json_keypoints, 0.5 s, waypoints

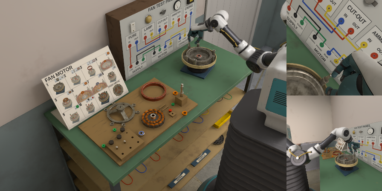R 610 -390 162, 19 3 -98, 97 17 19, 12, tips 15 29 124, 15 68 126, 6 43 74, -10 40 66, -22 39 59. Base. Camera -81 983 1098, 46 -58 -67, -80 -60 -4
{"arm": {"points": [587.8, -394.2, 280.1, 595.2, -392.7, 159.3, 625.8, -387.3, 165.4], "thumb": [14.7, 28.8, 124.3], "index": [14.7, 67.6, 125.9], "middle": [6.4, 43.3, 74.2], "ring": [-10.0, 39.8, 66.0], "little": [-21.7, 38.9, 59.2]}, "base": [0.0, 0.0, 0.000]}

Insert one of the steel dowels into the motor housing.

{"arm": {"points": [625.1, -390.1, 293.3, 620.3, -390.6, 173.0, 640.0, -387.2, 173.8], "thumb": [14.9, 37.5, 124.3], "index": [16.4, 54.2, 125.5], "middle": [6.3, 43.6, 73.6], "ring": [-10.1, 39.8, 65.8], "little": [-21.5, 38.8, 59.2]}, "base": [-0.1, 0.0, 0.000]}
